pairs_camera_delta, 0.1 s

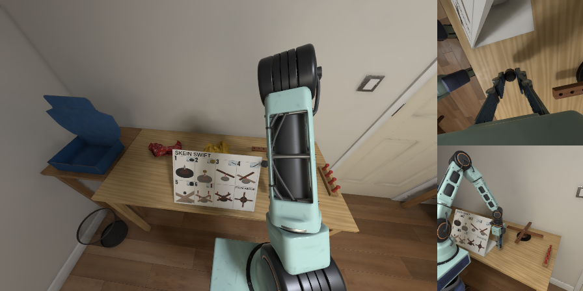R 279 219 749, 0 70 72, 11 -71 69, 29. Base. Camera 780, 0 -69 -72

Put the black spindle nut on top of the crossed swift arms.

position x=+26 y=-48 z=+26 rotation rx=+0.0 ry=-10.6 rz=-11.1 grip=-29 | base forward=+0 left=+0 turn_left=+0.0
